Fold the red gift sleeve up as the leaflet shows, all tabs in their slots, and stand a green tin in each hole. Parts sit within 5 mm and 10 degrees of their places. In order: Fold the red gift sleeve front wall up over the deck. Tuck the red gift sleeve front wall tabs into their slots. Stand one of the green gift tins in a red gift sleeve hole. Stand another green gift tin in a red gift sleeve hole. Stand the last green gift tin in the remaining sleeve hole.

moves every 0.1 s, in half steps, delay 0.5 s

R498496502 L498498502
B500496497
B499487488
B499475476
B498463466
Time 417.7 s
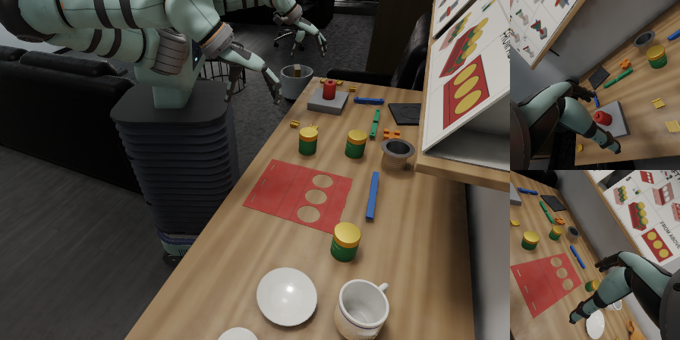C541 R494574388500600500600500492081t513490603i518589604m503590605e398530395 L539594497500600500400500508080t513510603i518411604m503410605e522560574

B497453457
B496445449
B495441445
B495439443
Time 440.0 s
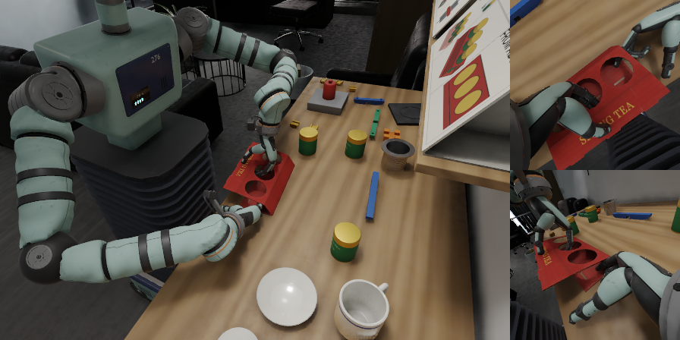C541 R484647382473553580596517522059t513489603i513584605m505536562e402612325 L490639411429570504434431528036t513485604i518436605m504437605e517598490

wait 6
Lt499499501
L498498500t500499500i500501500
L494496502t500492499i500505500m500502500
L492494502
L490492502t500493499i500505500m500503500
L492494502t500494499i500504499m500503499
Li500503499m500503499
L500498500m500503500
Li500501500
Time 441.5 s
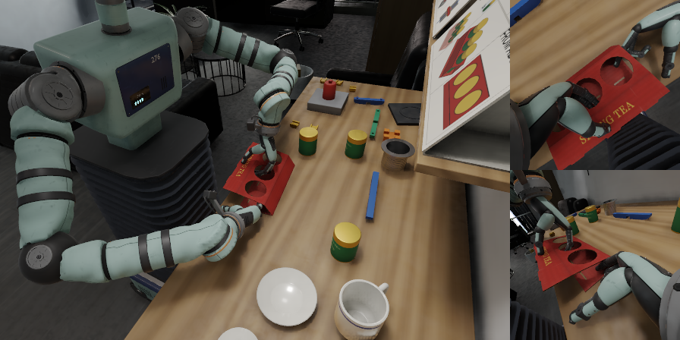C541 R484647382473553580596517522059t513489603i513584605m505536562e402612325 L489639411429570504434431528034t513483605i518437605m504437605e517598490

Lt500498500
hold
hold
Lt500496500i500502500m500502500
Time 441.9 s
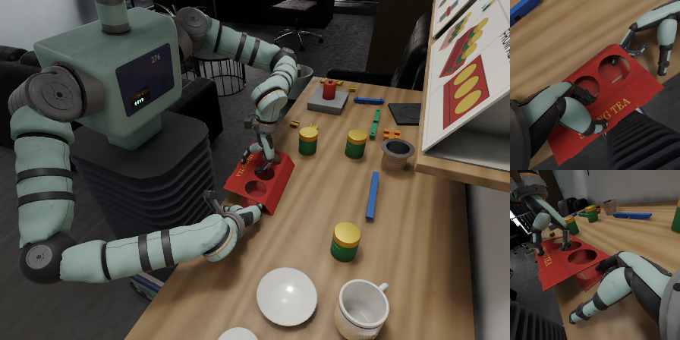C541 R484647382473553580596517522059t513489603i513584605m505536562e402612325 L488638412429570504434431528021t513477604i518444604m504441604e518597490

Lt500496499
Lt500495499i500503500m500502500
Lm500502500
Li500503499
L502500498t500495499i500504499m500502499
Lt500494499i500504499m500502499
Lt500493498i500504499
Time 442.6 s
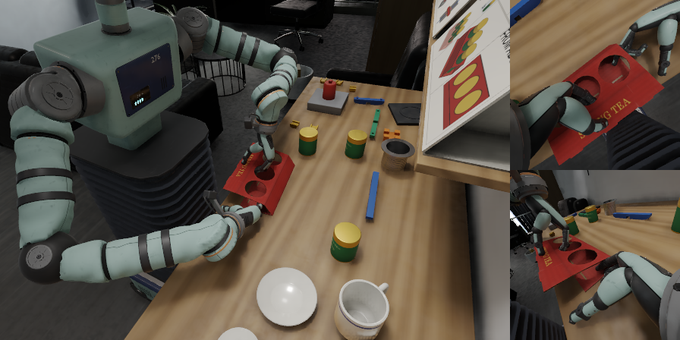C541 R484647382473553580596517522059t513489603i513584605m505536562e402612325 L488638412429570504434431528018t513475604i518445605m504444605e518597490

Ri491488500 L500498500500500498500t500492498m500502500
L502498496496500490500t500492498i500505499m500502500
L506500494491498478500t500492498i499506499m500502500
L508502492489498473500t501491497i499507498m500502499
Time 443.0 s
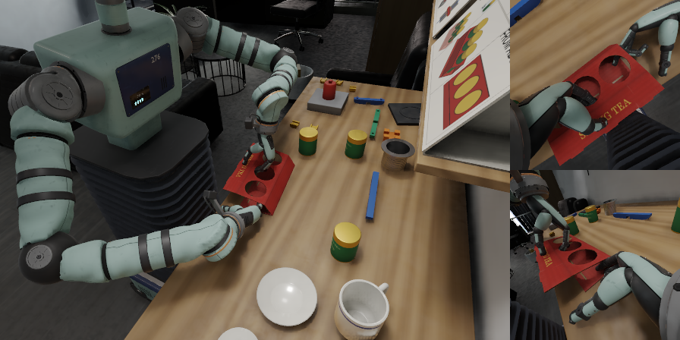C541 R484647382473553580596517522059t513489603i513584605m505536562e402612325 L488638412429570504434431528015t513474604i518447604m504446604e518597490

L508502490488498469500t501490497i500508498m500503500
L508502490486498467500t502489496i500509497m500503499e494514498
L506502492486498467500t502488496i500509497
L506502494486500467500t503487496i500510497m500502499
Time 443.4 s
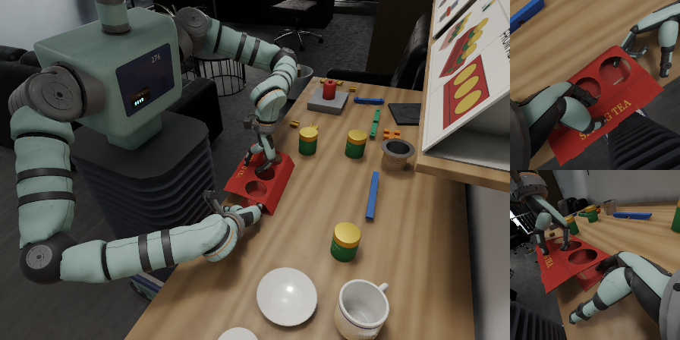C541 R484647382473553580596517521058t513489603i513584605m505536562e402612325 L489639411432574502430435530010t513471603i518448604m504448604e518597490

L506502494486500467500t503486496i500510497
L504500494489500473500t503486495i500511497m500502500
L502500494491500478500t503485494i499511496m500503499
Lt503485494i499511496
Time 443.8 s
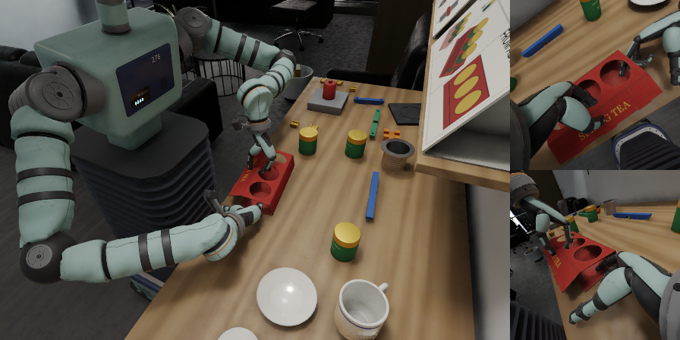C541 R484647382473554580596517521058t513489603i513583605m505536562e402612325 L492640410452587494417456533006t512470603i517450604m504451603e517599490

L500498496498502496500t503484493i499511495m500503499
Lt503484493m500504499
L498498498500500498500t504483492i500511495
Lt504482491i501512495m500505498
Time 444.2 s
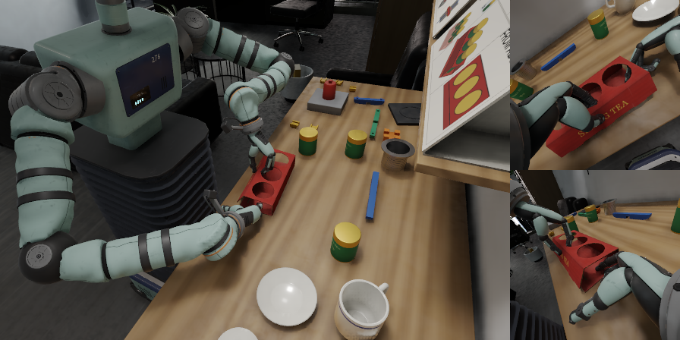C541 R484647382473554580596517521058t513489603i513583605m505536562e402612325 L494641409472595486409478536001t513466603i518453604m504453603e516601491

Lt504481491i501513495
Lt504480490m500506497
Lt504479489i498514493
Lt504477488i497514493m501506497
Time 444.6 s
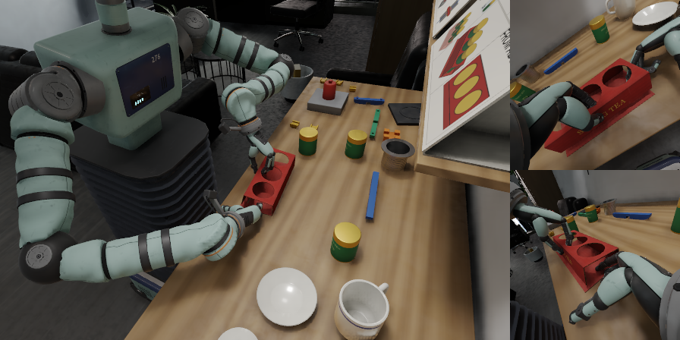C541 R484647382473554580596517521058t513489603i513583605m505536562e402612325 L494641408475595484409482537000t512465602i516455603m504455603e516602491

Lt504476487i497514493m501506497
L498498496t504475486i496514493m501507497
Lt504474486i497515493
Lt505473485i499516492m500508496
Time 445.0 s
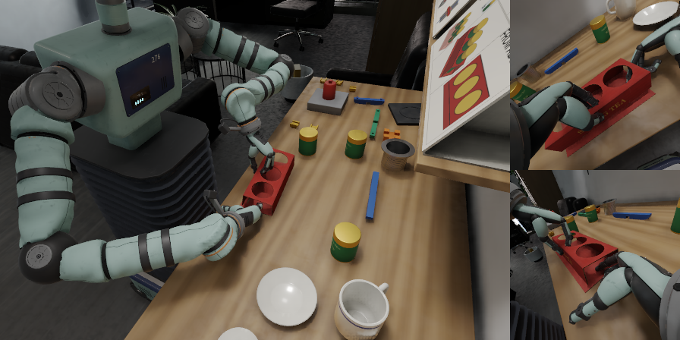C541 R484647382473554580596517521058t513489603i513583605m505536562e402612325 L494641408475596484409483537000t513465602i519456603m503456603e515602491

hold
Lt506471483i499517490m500509495
hold
Lt507470482i499518490
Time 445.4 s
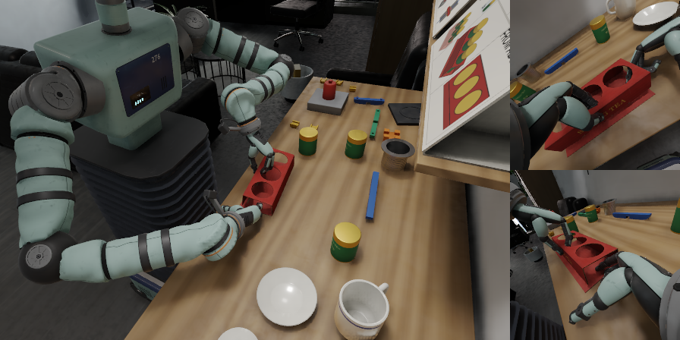C541 R484647382473554580596517521058t513489603i513583605m505536562e402612325 L494641408475596484409483537000t512465602i518456603m504456603e515602491

hold
hold
hold
Lt506469481i498518490m503510494
hold
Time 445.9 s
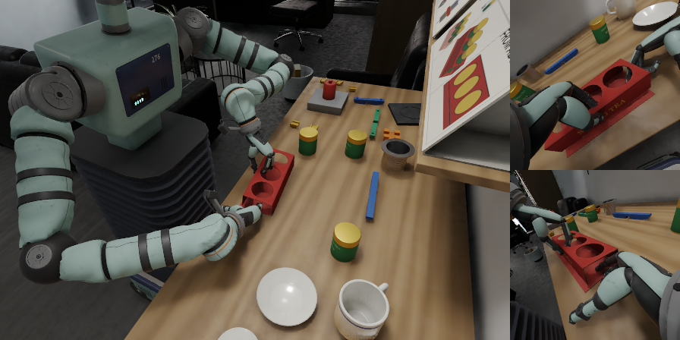C541 R484647382473554580596517521058t513489603i513583605m505536562e402612325 L494641408475596484409483537000t512465603i517456603m502456603e515602491

hold
hold
hold
Ri492490500
hold
hold
hold
hold
hold
Lm503511493
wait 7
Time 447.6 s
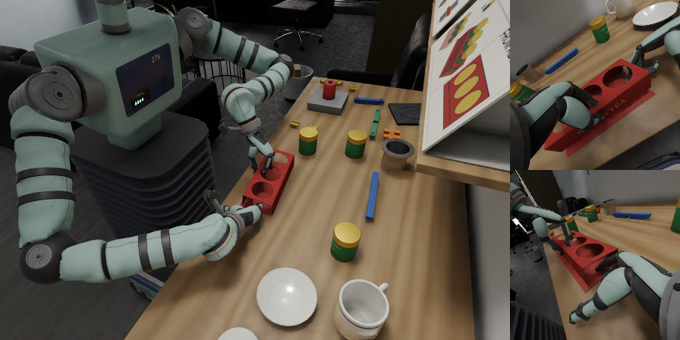C541 R484647382473554580596517521058t513489603i513583605m505536562e402612325 L494641408475596484409483537000t512465603i518456603m503456602e515602491

hold
Ri492490501
hold
hold
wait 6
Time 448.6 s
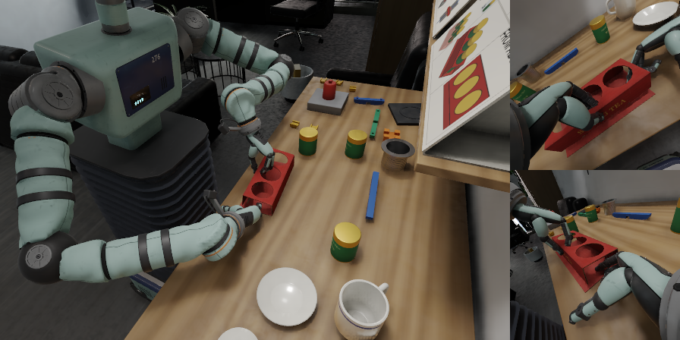C541 R484647381473554580596517521058t513489603i513583606m505536562e402612325 L494641408475596484409483537000t512465603i518456603m503456602e515602491

hold
Ri491491500
hold
hold
hold
Lt507470481m501512492
hold
Ri491492499
hold
hold
Ri491491500
hold
Ri491490500
hold
Ri492490500
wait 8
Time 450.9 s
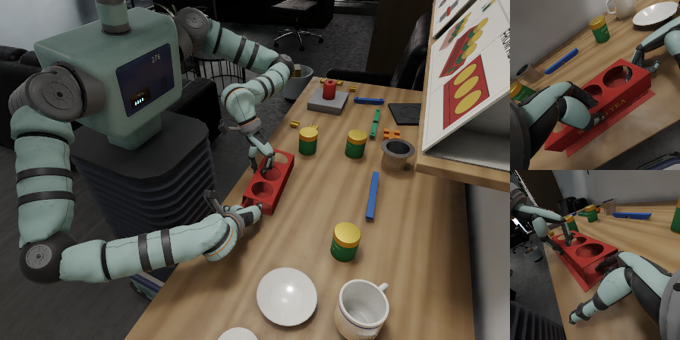C541 R484647381473554580596517521058t513489603i513583605m505536562e402612325 L494641408475596484409483537000t513465603i518456603m503456602e515602491

hold
hold
hold
hold
Lt507470482i499517491m501513491
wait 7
L498508498
L498516498500500498500
Ri491490500 L498512498498500496500
L498506498498500492500
L498504498497500488500
L498502498495500484500
L498500498493500482500
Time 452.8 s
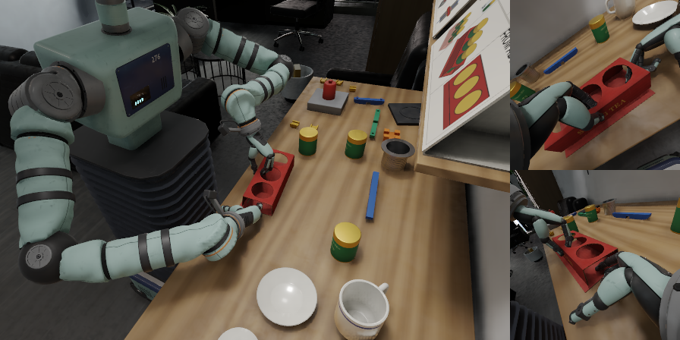C541 R484647381473554580596517521058t513489603i513583605m505536562e402612325 L494642408476596484409483537000t513465603i516457603m504457602e515603491

L498500498493500482500
L498502498493500484500
L498500498493500484500
L500500498
